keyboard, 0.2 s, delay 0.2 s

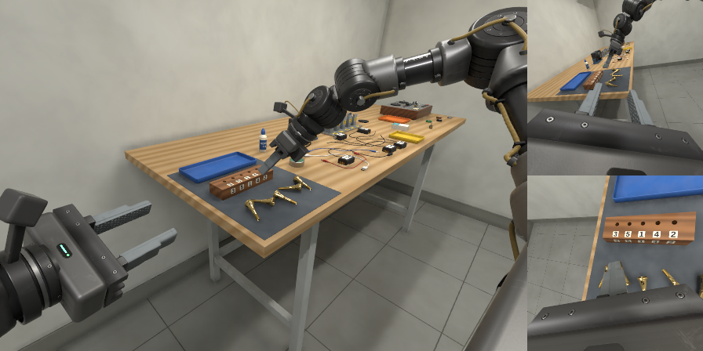R 10 275 631, -62 78 12, 40 18 90, 0. L -141 216 303, 55 9 83, 74 42 -53, 46. Camera 373, 1 42 91, 100 -3 0

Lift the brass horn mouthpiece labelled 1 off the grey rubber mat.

R> a3 f16 s1 i1 q2 l5 z16
